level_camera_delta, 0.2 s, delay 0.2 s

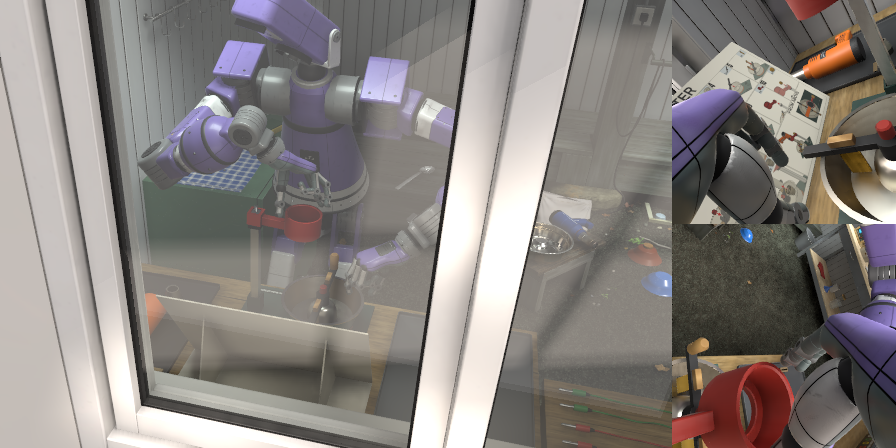R -40 762 1338, 18 93 -32, 85 1 52, 96, tips 15 -11 123, 23 100 126, 6 105 126, -10 40 66. L 98 914 1240, -25 97 -7, 92 26 29, 23, tips 15 -20 124, 15 -73 125, 7 -44 74, -10 -40 66. Base. Camera 1087, 2 51 86, 100 -5 0

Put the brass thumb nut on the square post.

R500476500500500500500t500500500i500505499m500500500r500500500 L500500500500500500501t500500500i500499500m500500500r500500500 B500500500
